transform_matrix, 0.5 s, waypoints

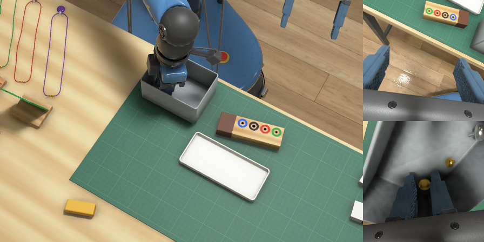R 501 -67 33, 2 -14 -99, 99 14 0, 23. L 457 235 178, 59 -21 -78, -30 -95 3, 94. Camera 1158 -89 1203, -44 4 -90, 6 100 2
right matrix: -0.140 0.990 0.020 0.501 0.980 0.142 -0.140 -0.067 -0.141 0.000 -0.990 0.033; gripper: 0.023
left matrix: 0.750 -0.304 0.587 0.457 -0.223 -0.952 -0.209 0.235 0.623 0.026 -0.782 0.178; gripper: 0.094

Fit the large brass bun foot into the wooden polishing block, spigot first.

right matrix: -0.136 0.991 0.020 0.501 0.981 0.137 -0.140 -0.068 -0.141 0.000 -0.990 0.022; gripper: 0.016
